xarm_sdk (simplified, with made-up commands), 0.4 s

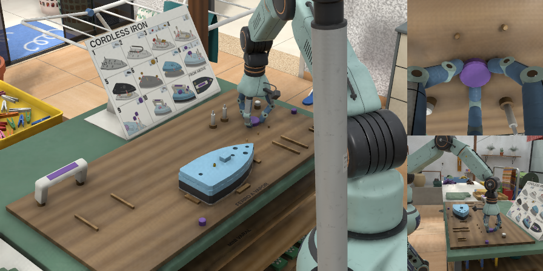R 482 -314 28, 0 0 -100, 65 76 0, 36, tips 0 -25 146, 23 14 146, -22 13 146. Base. Camera -476 990 912, 57 -65 -50, -75 -66 0
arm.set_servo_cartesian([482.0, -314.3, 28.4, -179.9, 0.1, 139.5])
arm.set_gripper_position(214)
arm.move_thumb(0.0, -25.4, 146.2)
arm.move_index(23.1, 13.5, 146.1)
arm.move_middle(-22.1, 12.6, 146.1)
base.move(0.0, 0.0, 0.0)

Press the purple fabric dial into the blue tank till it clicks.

arm.set_servo_cartesian([477.9, -303.3, 62.1, -179.8, 0.1, 139.5])
arm.set_gripper_position(126)
arm.move_thumb(0.0, -17.3, 143.5)
arm.move_index(12.0, 7.0, 141.7)
arm.move_middle(-11.6, 6.4, 141.8)
